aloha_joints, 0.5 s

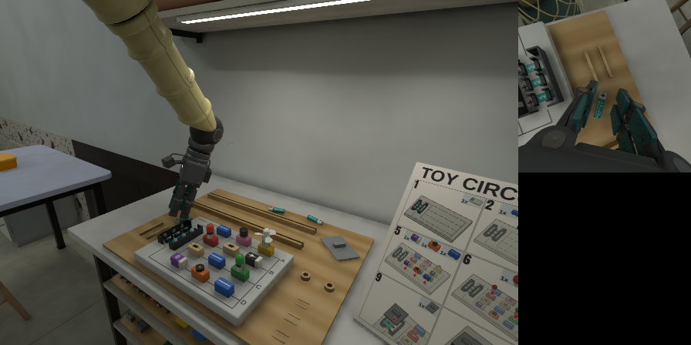R joints 123 9 -7 79 21 -59 40, 831 -300 857, -16 34 -93, 91 43 0, 34. Torso joints 596. Camera 197 -602 1213, 93 12 -35, 13 -99 1
[2.153, 0.157, -0.114, 1.386, 0.373, -1.030, 0.700, 0.30, 0.596]

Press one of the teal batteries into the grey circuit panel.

[2.128, 0.163, -0.108, 1.386, 0.371, -1.010, 0.684, 0.18, 0.596]
